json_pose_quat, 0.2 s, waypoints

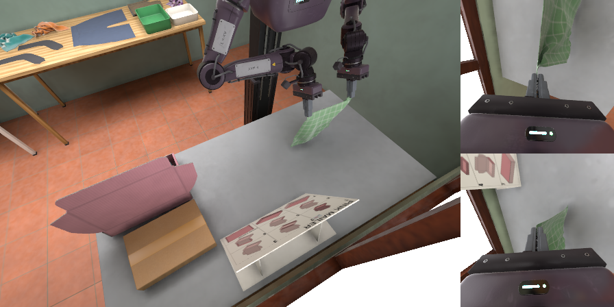R 355 -75 262, 45 1 -89, -89 -1 -45, 2. L 352 153 261, 45 1 -89, -89 -1 -45, 2. Base. Camera 774 -606 885, -52 22 -83, 45 89 -4
{"right": {"position": [0.355, -0.075, 0.262], "rotation": [0.164, -0.693, 0.683, -0.161], "gripper": 0.002}, "left": {"position": [0.352, 0.153, 0.261], "rotation": [0.163, -0.693, 0.684, -0.161], "gripper": 0.002}, "base": [0.000, 0.000, 0.000]}

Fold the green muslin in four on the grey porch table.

{"right": {"position": [0.382, -0.075, 0.250], "rotation": [0.160, -0.694, 0.684, -0.157], "gripper": 0.003}, "left": {"position": [0.378, 0.154, 0.249], "rotation": [0.157, -0.694, 0.685, -0.157], "gripper": 0.000}}
